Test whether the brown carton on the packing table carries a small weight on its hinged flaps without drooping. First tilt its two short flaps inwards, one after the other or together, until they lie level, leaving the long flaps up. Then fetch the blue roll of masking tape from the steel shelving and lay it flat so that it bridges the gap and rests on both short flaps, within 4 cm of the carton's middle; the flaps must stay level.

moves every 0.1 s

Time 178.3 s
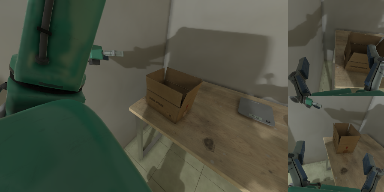C538 R573529270454525585588509546116e615496143 L463539383566532568575469442116e485467318 E549538

R499499499 L499499499
R499496499 L499496499
R499490499e500491501 L499490499e501492500
R499481499e501483501 L499481499e501483501
R499474499e500476501 L499474499e501477500
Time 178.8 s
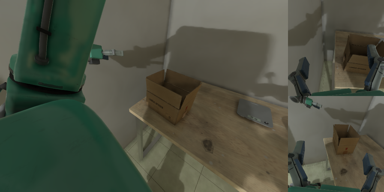C538 R573529270454525585588509546116e614497143 L463538383566532568575469442116e485468317 E549538

R499471499e498473500 L499471499e503477496
R499473499e499475501 L499473499e502478497
R499475499e500477501 L499475499e501478499
R499477499e501479501 L499477499e501479501
R499478499e501479501 L499478500e501479501
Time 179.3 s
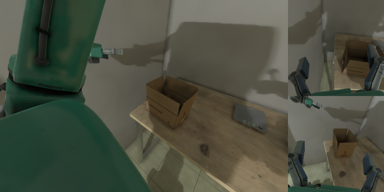C538 R573527270454525585588509546116e614496143 L463537383566532568575469442116e485468316 E549538

R499481499e503482502 L499481499e500480503
R499487499e504487503 L499487499e499484506
hold
hold
hold
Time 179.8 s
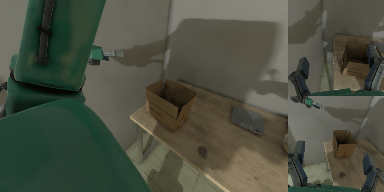C538 R573530270454525585588509546116e615497143 L463539383566532568575469442116e485467318 E549538

hold
hold
B502498502
B510492510
B523484522
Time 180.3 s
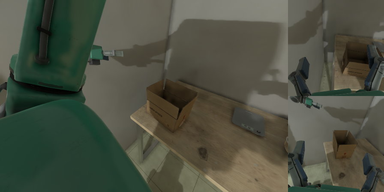C538 R573529270454525585589509546116e615497142 L463539383567531568575468442116e486467318 E549538

B535475534
B544469543
B549466548
B550466548
B547468545
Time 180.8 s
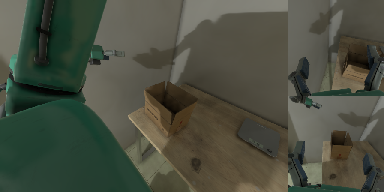C538 R573529270454524585588509546116e610497141 L464538382566532568575469441116e483467317 E549538

B540473539
B529481529
B516490516
hold
hold
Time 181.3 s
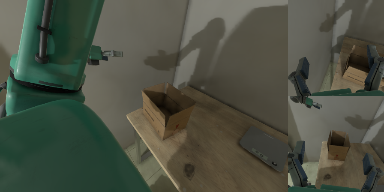C538 R571529271453525585588509546116e613496146 L461539384566532568575469442116e481467320 E549538

hold
hold
hold
hold
hold
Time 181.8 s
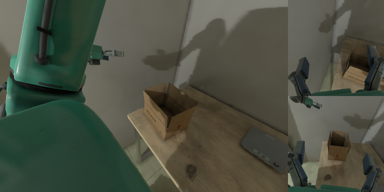C538 R573529270453525585588509546116e615496143 L463539383566532568575469442116e485467317 E549538

hold
hold
hold
hold
L501502500499501500500
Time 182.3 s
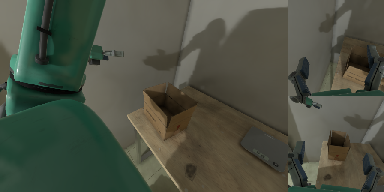C538 R573529270454525585588509546116e615496143 L463539383566532568575469442116e485467318 E549538

L506509502496505502500e499502505
L512520504491510504500e495502509
L519530505487515505500e491503514
L526538505484519507500e489505519
L531544504484524510500e487507522
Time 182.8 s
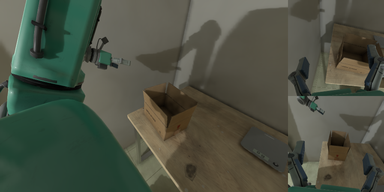C538 R573529270454525585588509546116e615497143 L473553385576549542562462432116e481468324 E549538

L534546503485528512500e485509525
L535545502488530513500e483511526
L536541504492531513500e481511527
L537535508498532512500e479513527
L537527515504531511500e479514525
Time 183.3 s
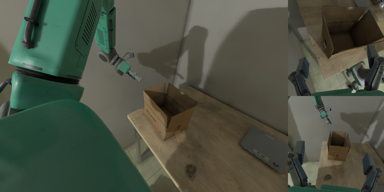C538 R573529270454525585589509546116e615497143 L491574388573568495531460414116e471474337 E549538

L537518522510528509500e480514523
L537508528515524506500e481514521
L536500532517519503500e482513518
L532493533517514501500e484512515
L527488530516510500500e486510512
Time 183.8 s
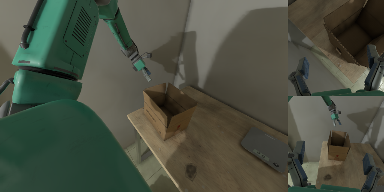C538 R573529270454525585588509546116e615496143 L511578404561578487494487401116e461481347 E549538

L521487525514507499500e489508509
L514489517510504499500e493506506
L507493508506501499500
L502496502
hold
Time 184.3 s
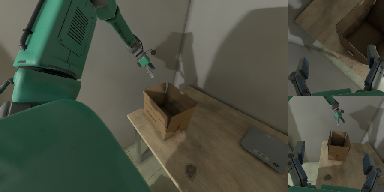C538 R572529270454525585588509546116e615496143 L517575411561579493489500401116e458483350 E549538

hold
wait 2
L500498497
L500497496
L499496496
hold
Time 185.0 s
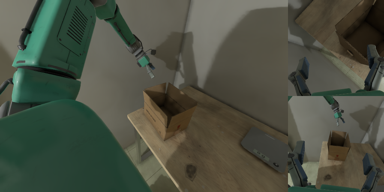C538 R572529270454525585588509546116e615496143 L516575410561579493489500401116e457482349 E549538

hold
hold
R496499510499502500460 L500498498500500500460
R492498523497503499460 L500498498500500500460
R487499537496505499460 L500498499500500500460
